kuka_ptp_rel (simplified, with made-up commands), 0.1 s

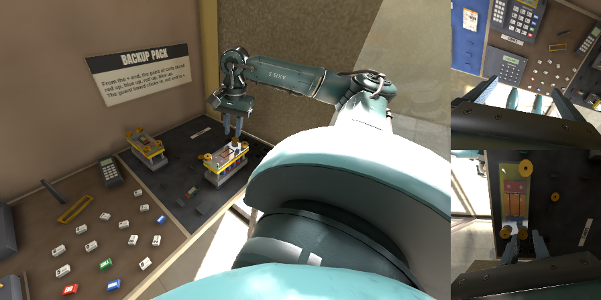R joints 45 92 -35 110 -86 99 99, 350 -461 122, 0 0 -100, 98 18 0, 27. L joints 126 25 -102 82 -58 98 -124, 467 105 283, 0 0 -100, 0 -100 0, 110. Torso joints 259. Base. Head -53 39. Camera 81 -68 435, 47 -62 -63, -80 -61 0

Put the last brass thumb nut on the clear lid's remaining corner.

R: PTP_REL {A1 0.33, A2 -1.79, A3 0.59, A4 -0.46, A5 -0.91, A6 1.33, A7 -9.07}
R: GRIP(38.3)
